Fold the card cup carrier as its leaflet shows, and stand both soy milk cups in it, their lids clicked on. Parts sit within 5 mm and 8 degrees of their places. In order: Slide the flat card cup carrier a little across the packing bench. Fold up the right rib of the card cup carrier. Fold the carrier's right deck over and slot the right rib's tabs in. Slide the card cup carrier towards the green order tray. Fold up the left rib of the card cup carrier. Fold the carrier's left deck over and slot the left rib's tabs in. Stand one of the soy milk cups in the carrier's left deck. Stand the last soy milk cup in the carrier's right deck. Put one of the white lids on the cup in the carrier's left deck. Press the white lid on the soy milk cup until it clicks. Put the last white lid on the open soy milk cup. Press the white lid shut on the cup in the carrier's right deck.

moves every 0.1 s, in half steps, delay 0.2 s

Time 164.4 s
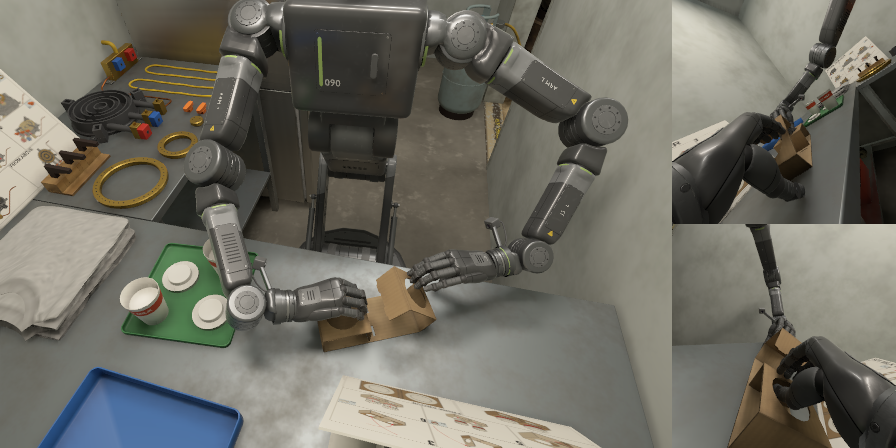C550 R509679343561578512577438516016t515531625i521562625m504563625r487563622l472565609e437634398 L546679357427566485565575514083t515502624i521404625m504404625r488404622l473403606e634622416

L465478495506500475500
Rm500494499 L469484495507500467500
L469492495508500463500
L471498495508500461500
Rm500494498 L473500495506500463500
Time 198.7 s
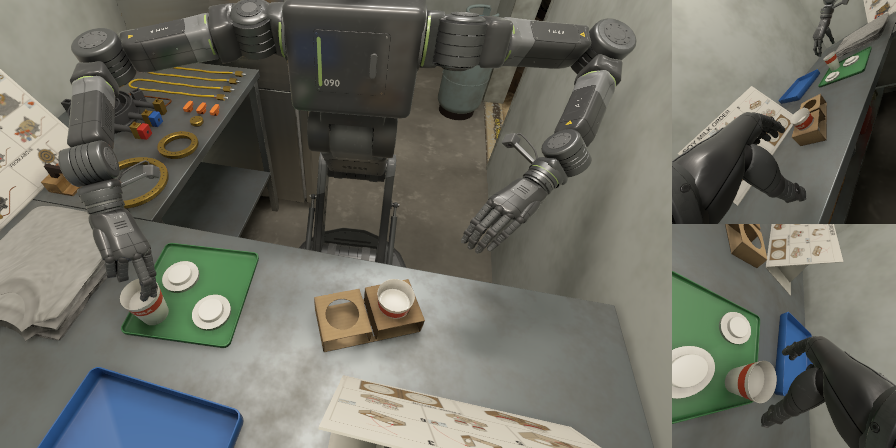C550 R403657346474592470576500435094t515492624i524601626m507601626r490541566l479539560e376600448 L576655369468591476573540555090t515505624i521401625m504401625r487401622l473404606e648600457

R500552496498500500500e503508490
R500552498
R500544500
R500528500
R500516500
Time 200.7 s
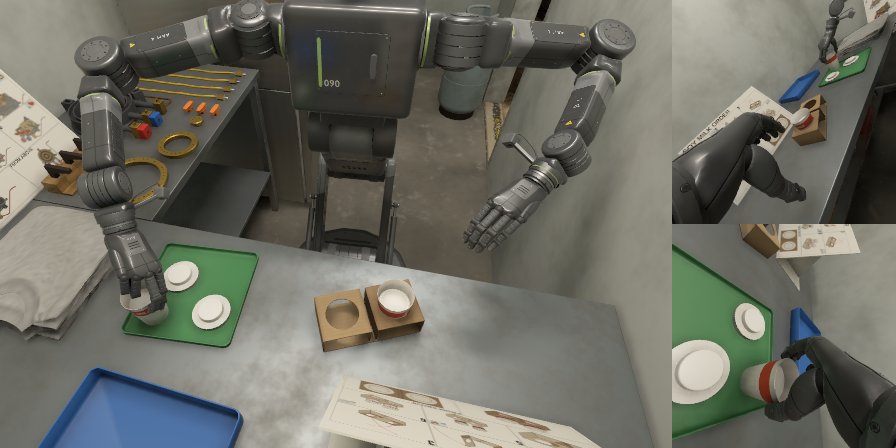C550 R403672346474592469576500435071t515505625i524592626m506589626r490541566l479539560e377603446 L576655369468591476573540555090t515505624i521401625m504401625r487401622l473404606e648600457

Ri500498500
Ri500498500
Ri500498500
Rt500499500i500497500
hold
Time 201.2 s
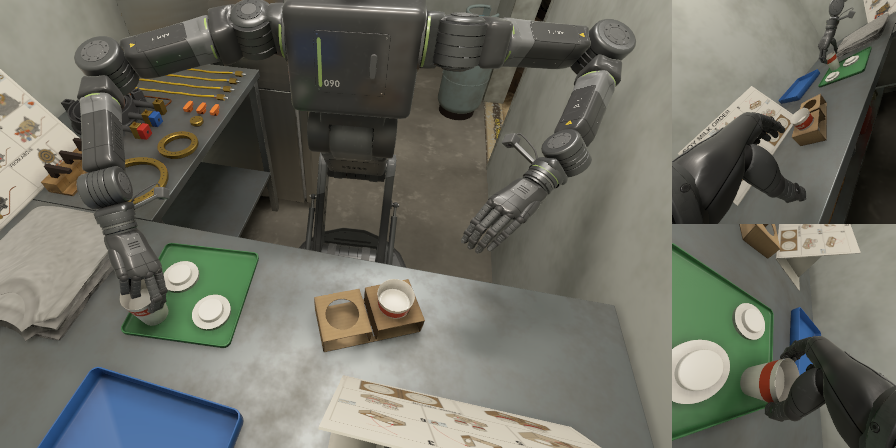C550 R403672346474592469576500435070t515504625i523589626m506590626r490541566l479539560e377603446 L576655369468591476573540555090t515505624i521401625m504401625r487401622l473404606e648600457

Ri500497500
Rt500499500
Ri500502500
Rt500504500i500501500m500498500
Rt500509500i500498499m500496499r500500498l500501498
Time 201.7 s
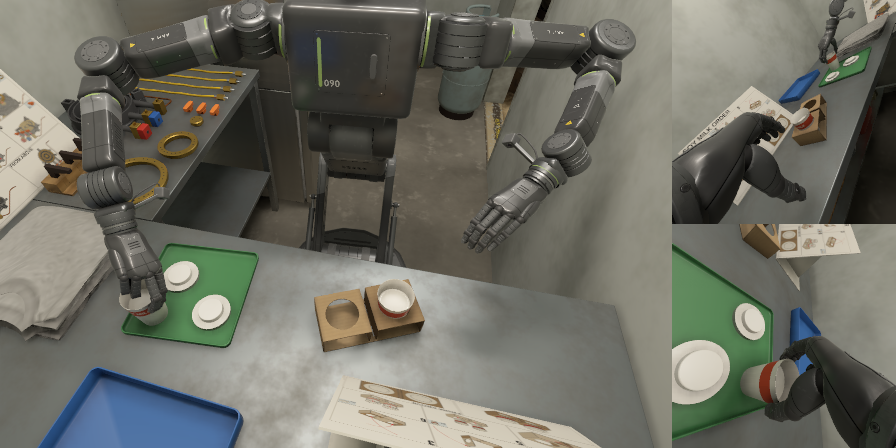C550 R403672346474592469576500435069t515503625i524586626m506590626r490541566l479539560e377603446 L576655369468591476573540555090t515505624i521401625m504401625r487401622l473404606e648600457

Rt501512500i500495500m500494499r500500497l501500497
Rl501501497
R500496498t500511500i500494500m500492500r500500497l501501497
R500494498m500492499r500500497
R500482498l500500498
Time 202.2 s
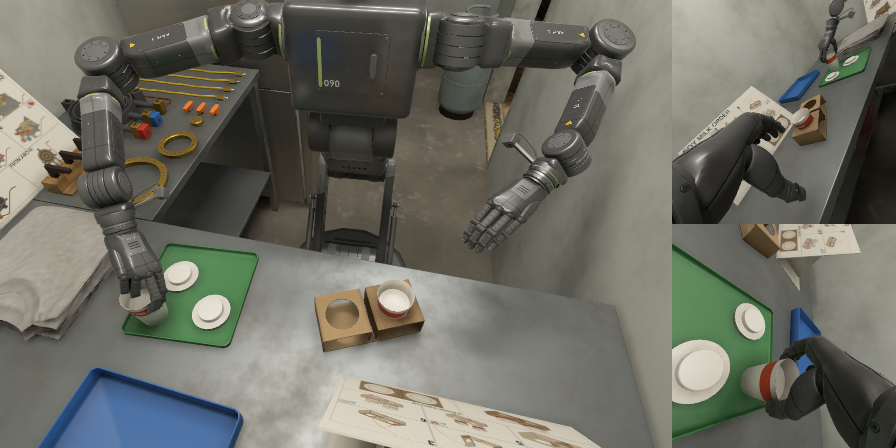C550 R403672346474592469576500435065t515507625i524585626m506588625r490541563l479540556e377603446 L576655369468591476573540555090t515505624i521401625m504401625r487401622l473404606e648600457

R502466500r500500497l500500498
R510450499
R522438500i499496500r499501497l500501498
R542440498
R564450496500498500500
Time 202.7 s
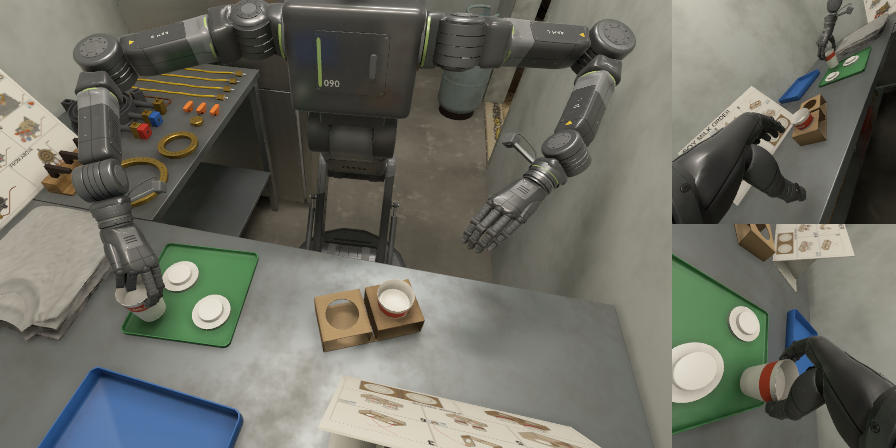C550 R404664346474592469576500435064t515507625i524584626m507587625r491541558l479540553e377601447 L576655369468591476573540555090t515505624i521401625m504401625r487401622l473404606e648600457

R582466494502494500500r500501499l500501499
R594482493502494500500e512494459
R604490492500494500500
R606496493500492500500
R606498493500492500500
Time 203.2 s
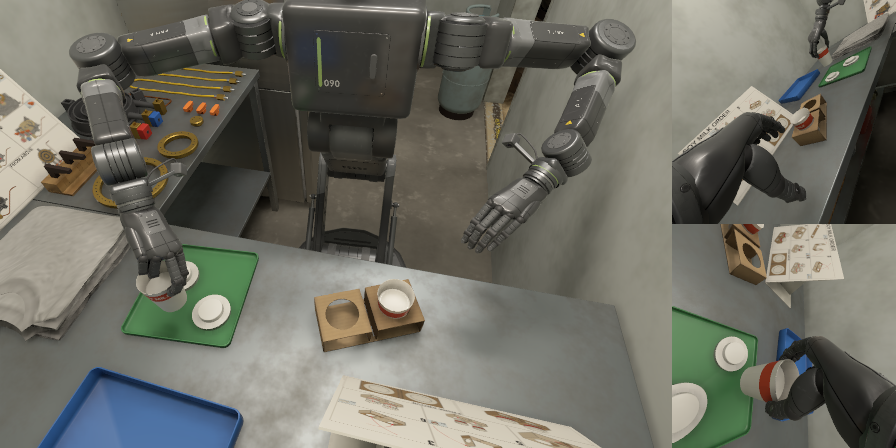C550 R424655344475592469578500438064t515507625i524584626m507587625r490542556l478542551e379599438 L576655369468591476573540555090t515505624i521401625m504401625r487401622l473404606e648600457

R604500494500492500500
R606498493500490500500
R602498494500492500500
R606498493498492498500e546510435
R604498494498492498500e552506435
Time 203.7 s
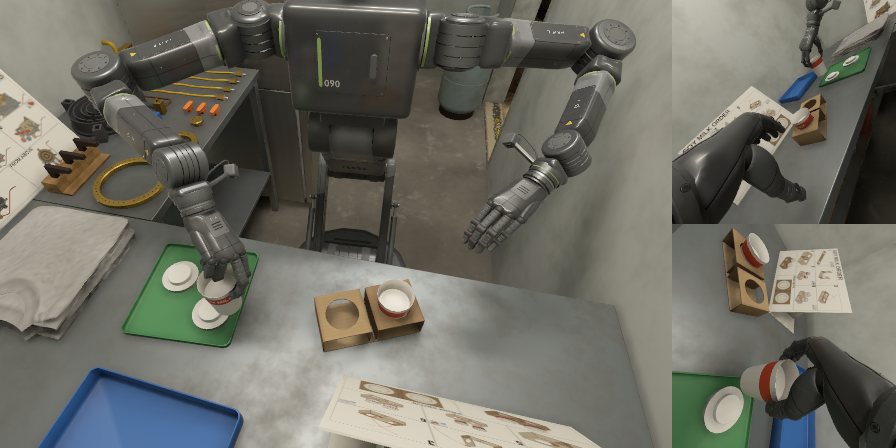C550 R453654343477592467583501444064t515507625i524584626m507587625r490542556l478542551e388603422 L576655369468591476573540555090t515505624i521401625m504401625r487401622l473404606e648600457

R604498496500492500500
R602498496500492500500
R600498494500492500500
R592500495500492500500
R580502496
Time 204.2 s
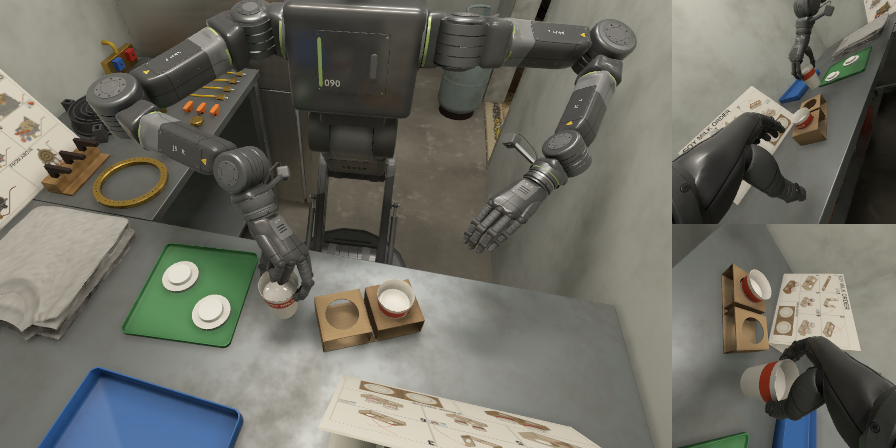C550 R481655341480592466587500450064t515507625i524584626m507587625r490542556l478542551e403606405 L576655369468591476573540555090t515505624i521401625m504401625r487401622l473404606e648600457

R570504497498498498500
R556506498498498498500e547502471
R544506500e538502478
R528502499
R516502500
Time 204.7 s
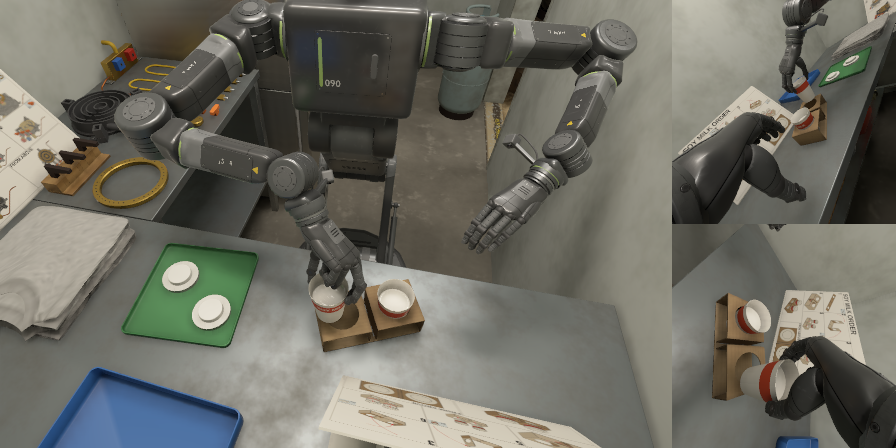C550 R501656340481592465588500453064t515507625i524584626m507587625r490542556l478542551e417608396 L576655369468591476573540555090t515505624i521401625m504401625r487401622l473404606e648600457

R508498499
hold
hold
Rt499511499i500496500m500494500r500501499
hold
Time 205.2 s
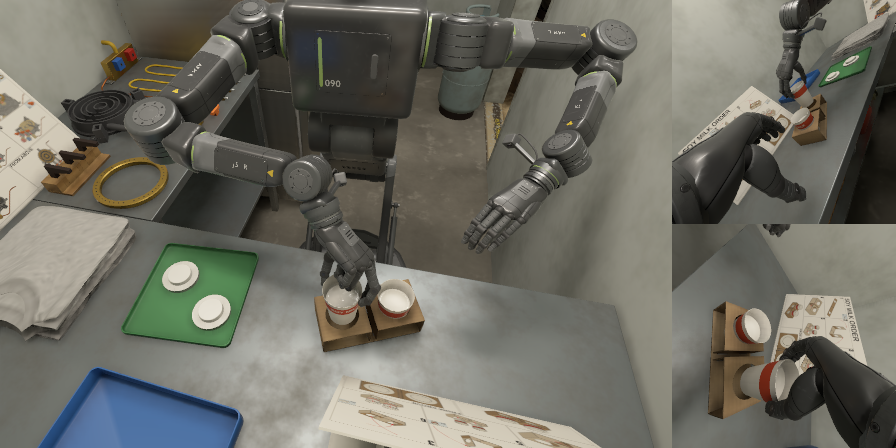C550 R505657339481592464588500453064t515507625i524584626m507587625r490542556l478542551e419608395 L576655369468591476573540555090t515505624i521401625m504401625r487401622l473404606e648600457

hold
hold
R496496502
hold
hold
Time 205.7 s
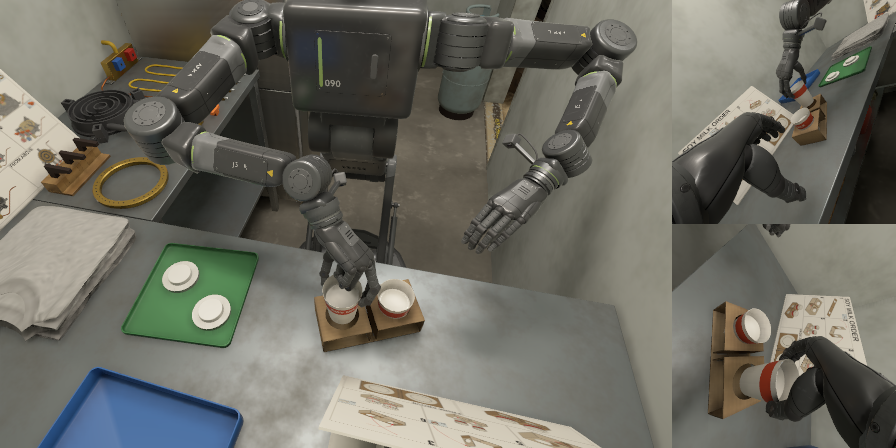C550 R505657339481592464588500453064t515507624i524584626m507588626r490543556l478542551e419608395 L576655369468591476573540555090t515505624i521401625m504401625r487401622l473404606e648600457

hold
R498502502
R498508502
R498524502
R498538502
